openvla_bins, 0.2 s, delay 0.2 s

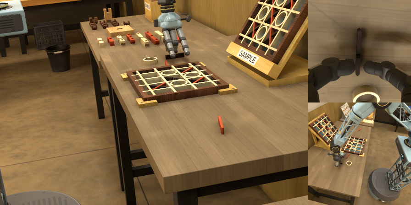R 77 -215 2020, 11 96 25, 24 22 -95, 12, tips 0 -19 158, 30 124 157, 0 16 160, -30 122 160. Camera 508, -9 -94 -34

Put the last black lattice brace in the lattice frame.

128 128 128 128 128 128 0 128 130 128 128 128 128 128 125 128 128 128 128
